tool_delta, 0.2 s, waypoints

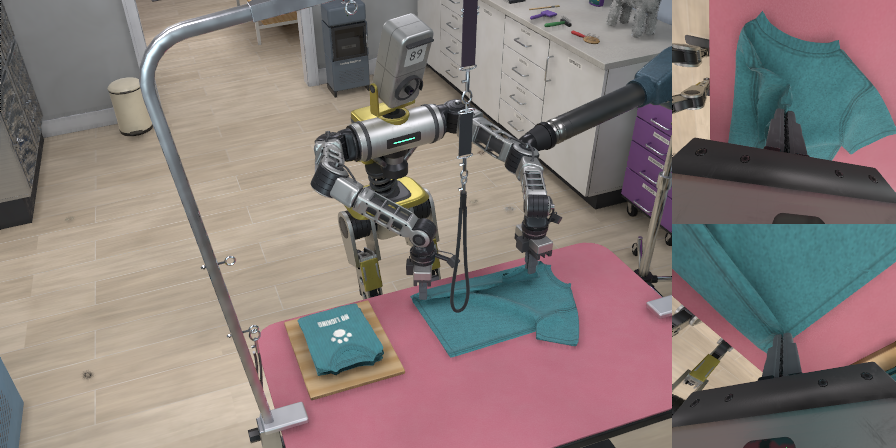R 147 1241 1419, 0 100 -1, -15 -1 -99, 2. L 453 1214 1471, 0 100 -1, 34 -1 -94, 3. Base. Camera 2189, -4 57 82, 100 8 0

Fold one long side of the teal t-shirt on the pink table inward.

R498494500501500500498 L502492501500500500498 B508500495
